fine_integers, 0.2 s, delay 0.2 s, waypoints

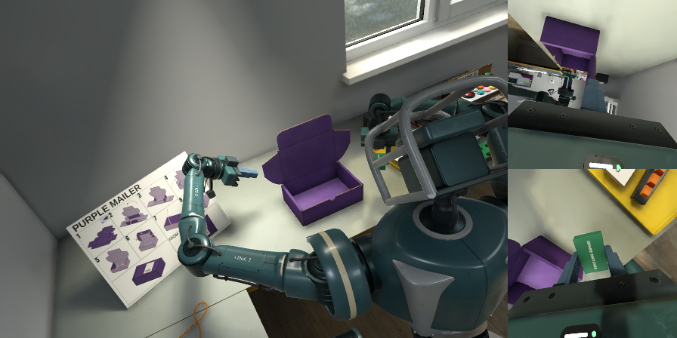R 498 -128 910, -1 -1 -100, -47 -88 1, 44. L 540 293 974, 15 -81 -57, 99 17 1, 0. Base. Camera -367 358 1698, 79 -6 -61, -22 -96 -19
49795,-12820,91037,30389,-7629,-125,4407,54008,29311,97443,14792,17394,-7625,0,0,0,0

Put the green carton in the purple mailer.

51536,-905,91037,31410,245,-73,4200,53979,29397,97470,14788,17390,-7633,0,30,32,-7
